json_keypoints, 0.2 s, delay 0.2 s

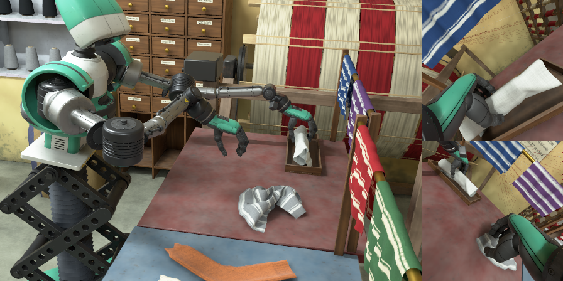R 530 -55 936, 18 3 -98, 97 16 18, 28, tips 15 25 125, 21 68 125, 4 68 125, -13 69 122, -27 71 109. L 794 265 865, 23 -2 -97, -97 12 -23, 42, tips 15 -7 124, 22 -64 127, 4 -64 125, -13 -60 122, -28 -90 109. Base. Camera 563 -1357 1513, -7 92 -39, 100 9 3
{"right": {"points": [509.4, -58.0, 1054.0, 507.1, -58.5, 931.7, 553.9, -50.7, 940.2], "thumb": [14.8, 24.8, 124.9], "index": [21.2, 67.9, 125.0], "middle": [3.7, 68.2, 125.0], "ring": [-12.7, 68.6, 121.6], "little": [-27.4, 70.8, 109.1]}, "left": {"points": [766.5, 267.0, 982.2, 763.9, 268.2, 858.3, 824.2, 261.0, 872.7], "thumb": [15.0, -6.8, 124.3], "index": [21.6, -64.4, 126.9], "middle": [3.8, -63.9, 124.9], "ring": [-12.8, -60.1, 121.8], "little": [-27.9, -90.5, 108.8]}, "base": [0.0, 0.0, 0.000]}

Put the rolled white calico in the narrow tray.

{"right": {"points": [509.2, -58.0, 1054.2, 506.7, -58.6, 931.8, 553.8, -50.7, 940.4], "thumb": [15.0, 24.9, 124.9], "middle": [3.7, 68.3, 125.0], "little": [-27.0, 71.3, 109.5]}, "left": {"points": [766.2, 266.8, 982.4, 774.4, 266.9, 861.1, 813.1, 262.2, 870.3], "thumb": [16.0, -22.8, 123.3], "index": [20.8, -53.0, 123.8], "middle": [3.9, -62.4, 124.8], "ring": [-12.7, -59.3, 121.6], "little": [-27.4, -90.6, 108.9]}, "base": [0.1, -0.1, 0.000]}
